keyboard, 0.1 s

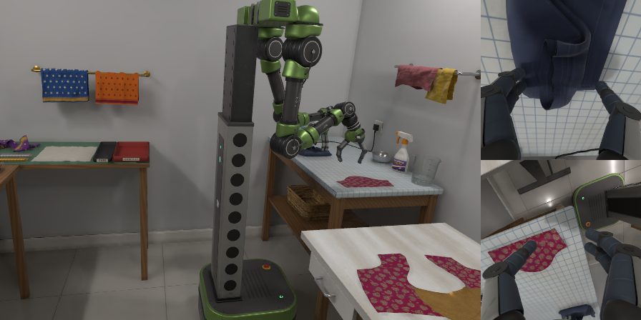R 543 475 1649, -5 100 -1, -100 -5 2, 75, tips 0 -47 145, 12 45 146, -12 45 147. L 542 576 2267, -1 100 5, -25 -5 97, 109, tips 0 64 146, 12 -62 147, -12 -62 147. Base. Camera 1478, 2 30 96, 100 -6 0

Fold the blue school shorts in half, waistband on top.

L> f4 w1
